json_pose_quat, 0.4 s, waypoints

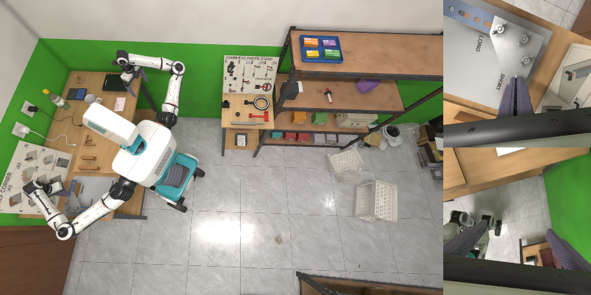R 349 -380 296, 0 0 -100, 0 -100 0, 128. L 473 415 87, 0 0 -100, 61 80 0, 3. Base. Camera -484 158 1425, 14 -32 -94, -91 -42 1
{"right": {"position": [0.349, -0.380, 0.296], "rotation": [0.000, -1.000, 0.000, 0.000], "gripper": 0.128}, "left": {"position": [0.473, 0.415, 0.087], "rotation": [0.001, -0.320, -0.948, -0.001], "gripper": 0.003}, "base": [0.000, 0.000, 0.000]}

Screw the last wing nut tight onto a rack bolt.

{"left": {"position": [0.473, 0.415, 0.085], "rotation": [-0.001, -0.662, -0.750, -0.002], "gripper": 0.000}}
